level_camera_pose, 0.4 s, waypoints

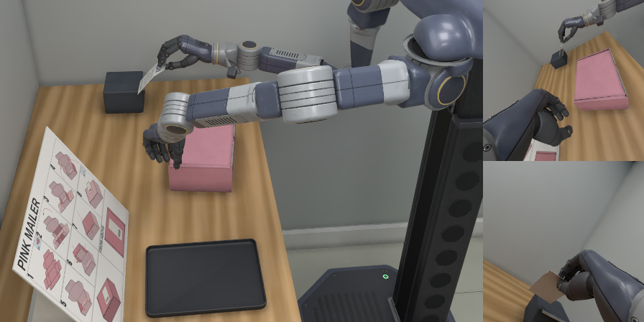R -209 912 1629, -84 55 -3, -55 -84 -2, 0, tips 15 43 124, 21 56 125, 4 55 125, -12 55 122, -27 53 109. L -149 919 1206, 3 100 5, 46 3 -89, 17, tips 15 -31 125, 21 -63 125, 4 -63 125, -13 -63 122, -27 -65 109. Base. Camera 1080, 0 61 79, 100 -1 0
R448728657416555497445416498000t500500500i500500500m500500500r500500500l500500500 L463730552503600505546503411017t500500500i500500500m500500500r500500500l500500500 B500500500

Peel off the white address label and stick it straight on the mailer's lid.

R450727654416555497445416498000t501502499l500501500 L463730552504600505546503411017
